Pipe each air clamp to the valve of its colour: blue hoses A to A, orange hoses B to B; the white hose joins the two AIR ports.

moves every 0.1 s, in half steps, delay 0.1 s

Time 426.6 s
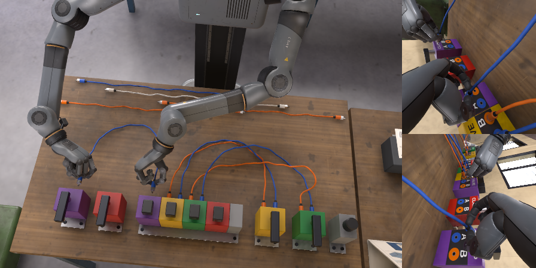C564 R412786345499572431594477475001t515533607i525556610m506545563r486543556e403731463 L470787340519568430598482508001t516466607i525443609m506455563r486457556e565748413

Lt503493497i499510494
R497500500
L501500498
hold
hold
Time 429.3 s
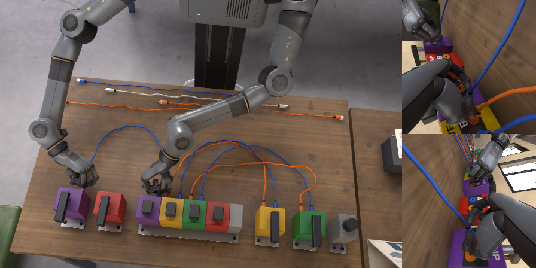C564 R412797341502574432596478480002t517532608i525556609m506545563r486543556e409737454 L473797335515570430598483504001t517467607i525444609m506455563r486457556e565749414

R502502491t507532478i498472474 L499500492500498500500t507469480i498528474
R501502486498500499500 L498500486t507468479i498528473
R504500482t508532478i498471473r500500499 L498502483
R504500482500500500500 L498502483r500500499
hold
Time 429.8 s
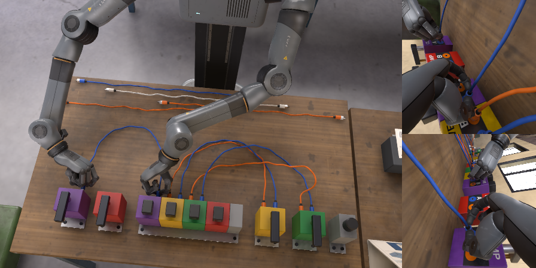C564 R412797341502573432595478480001t516533608i525556610m506545564r486543557e410738453 L473797335516570430598483505000t514466608i525444609m506455563r486457557e564749414

hold
L500502487
hold
R502502484 L499504484499500492500
R502502481 L499506482497500485500
R502502474 L498506476497502488500
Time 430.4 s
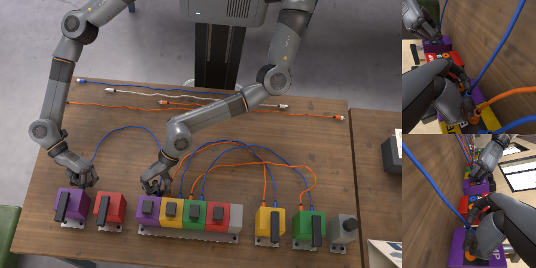C564 R412797341502573432595478479001t516533608i525556610m506545564r486543556e410738453 L473797335518569430598481506000t514466608i525444609m506455563r486457556e563748413

R502504468 L499508469
R500504467 L501508466t509469477i498528475
R501506470
R504502485 L501506483
R505500494 L502504491
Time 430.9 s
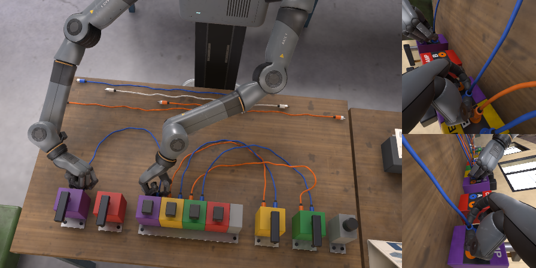C564 R412797339502573432595478479000t514534606i525556609m506545564r486543556e413739450 L473797333521567429597476505001t514467607i525444608m506455563r486457556e560746413

R504502495 L501504493
hold
R505500494
R505500494 L502504491
R504500495 L501504493
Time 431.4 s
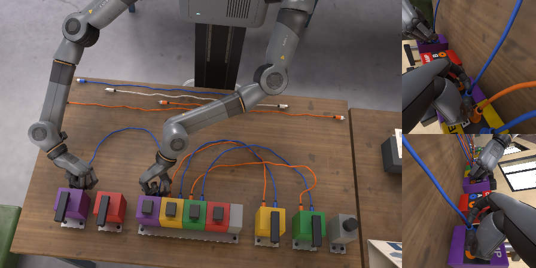C564 R412797339502573432595478479000t514535607i525556609m506545564r486543556e411738451 L473797333521567429597476506000t513466607i525444609m506455563r486457556e561747413

R504500498500502500500 L501504496
R504500501 L500502500501502498500
R503500502 L500502503
R504498505501500498500 L499502504
R505498506 L498502506
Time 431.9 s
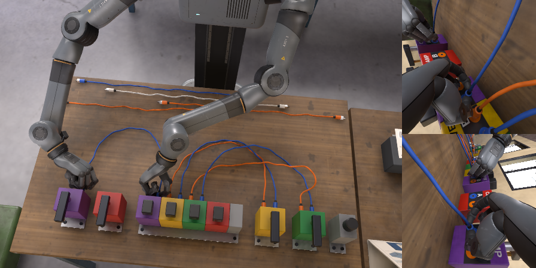C564 R412798339501573432595478478000t513535607i525556609m506545564r486543556e411738453 L474797333521567429597475505000t513465607i525444609m506455563r486457556e562747413

hold
R504498505500498500500
hold
Rt508523485i498476481 Lt509477486i498523482
Rt503509496i499491495 Lt503491496i499509495
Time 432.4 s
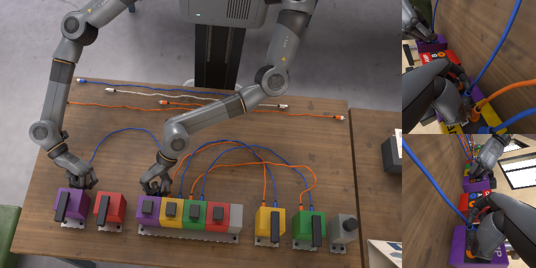C564 R411798339500573432595478477000t513535607i525556609m506545564r486543556e410738454 L474798334521567429597475506000t511465607i525444609m506455563r486457556e562747413

Rt500499500i500501500 Lt500501500i500499500
R504498505t500499500 Lt500501500i500498500
Rt500498499i500502499 L498500503t500501500i500497500
R503500502t501498499i500502499 Lt500502499i500498499
R503500500t502495499i501506499m500500502r500499502 L502498501t502505499i501495499m500500502r500501502
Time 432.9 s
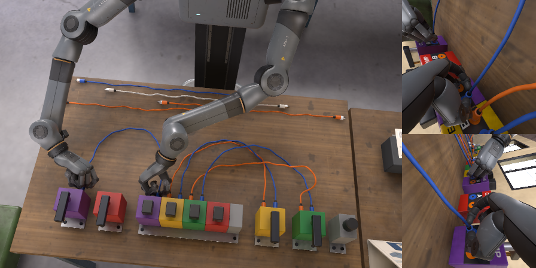C564 R412797340501573432595478477002t512533607i525558610m506545564r486543556e410738454 L473798334521568429597475505002t511467607i525442609m506455563r486457556e561747413

Rt504489501i501511500m500499505r500499505 L503500500t505511500i501490500m500501506r500501505
Rt504491501i501509500m500500506r500497506 Lt505508501m500502507r500502508
R503500500t503496501m500500506r500498506 Lt504504501m500501507r500502507
Rm500500506r500499505 Lm500500505r500501505
Rr500500504 L500498500m500499504r500500503
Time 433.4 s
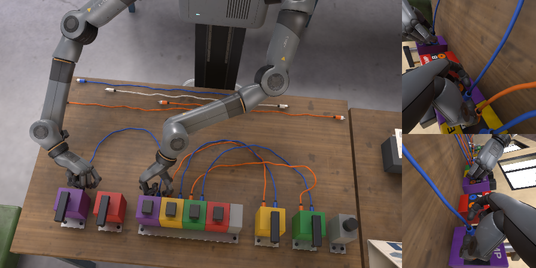C564 R412797340501573432595478477016t517523607i526569609m506544571r487540563e410738454 L473798334521568429597475504015t516476607i526432609m506457572r487460564e562747413

R500496500m500500503 L502496501t501499500
R501490506 L505488509
R506482515 L515480519t501500500
R522472537 L546472536
R537464554500502500500 L578470550500498500500
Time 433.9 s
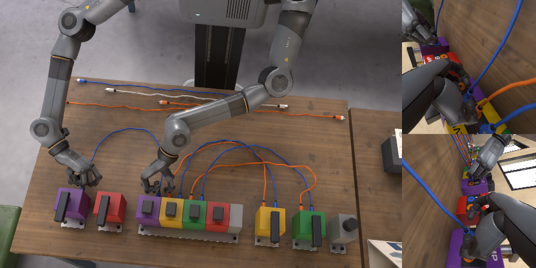C564 R413795342501573432595478477016t517524608i526569609m506544575r487540566e408737456 L476795337521568429597475504015t517476607i526432609m506456575r487460566e565748413

R540468559500516500500 L594474555499486502500
R538476555500532500500 L596480552496472502500
R536486551500540500500 L594488548493458499500
R536490545498544499500 L594490545490446500500e543534539
R534492544498544499500 L592492544489442501500
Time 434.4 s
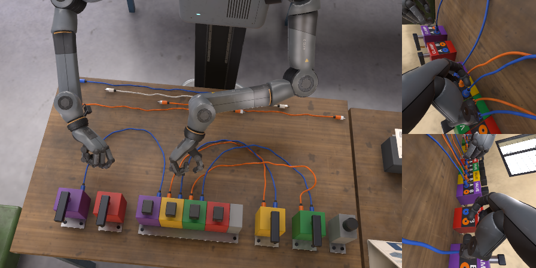C564 R422789355487574433588478459016t517524608i526569609m506544575r487540566e400729477 L498789349532566432595477522015t517476607i526432609m506456575r487460566e587757419

R536490545500544500500 L597492545488442503500
R537490547500546503500 L600492545485442503500
R537492547499546502500 L601494546485440503500
R536496545500544500500 L600496545485442503500
R536498545500546500500 L601498546482442504500
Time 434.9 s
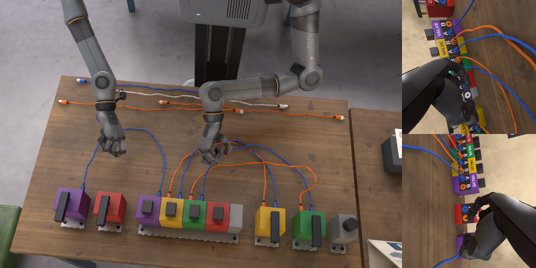C564 R432786369459573445561478424016t517524608i526569609m506544575r487540566e400728489 L528787364563561452567487573015t517476607i526432609m506456575r487460566e596765431

R534498544500546503500e514542498 L606498547482442504500e530516543
R536498545500544503500e521554493 L606500547481442505500e531512545
R537498544502544501500 L606500547479444507500e521522567
R538500545502546501500 L607500548479444507500e504536599
R536500545500546503500 L607500548478444508500e486540619
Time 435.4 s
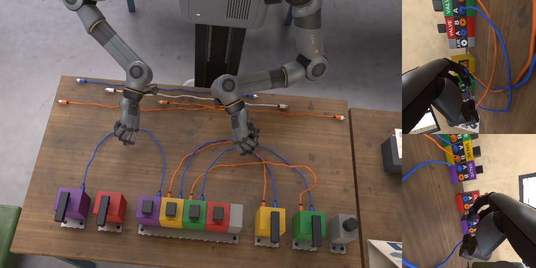C564 R441786382440573467525478406016t517524608i526569609m506544575r487540566e405740490 L557786377577560479523505597015t517476607i526432609m506456575r487460566e604770446

R536500545500546503500 L609502549478446508500e476534628
R537502544500544500500 L610504550484458508500e481520632
R540504543502544501500 L613508550488472506500e509500619
R543504549502536501500 L612508549492488504500
R548506555500526503500e564552506 L613508547498498503500
